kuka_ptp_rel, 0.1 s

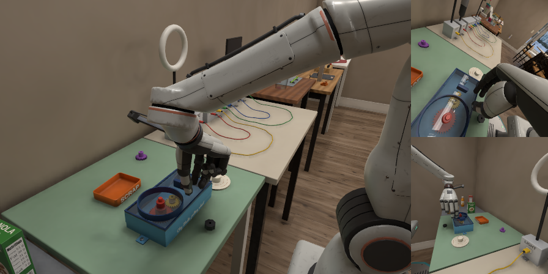R joints -13 -4 125 -62 85 99, 463 -45 100, 6 1 -100, -6 -100 -1, 21, tips 21 45 177, 33 88 178, 9 88 178, -14 57 94, -31 55 85. Torso joints 394. Camera 167 475 527, 41 -80 -43, -88 -47 4

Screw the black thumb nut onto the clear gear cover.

PTP_REL {A1 -1.46, A2 -0.57, A3 2.12, A4 0.77, A5 0.49, A6 1.13}
GRIP(21.6)
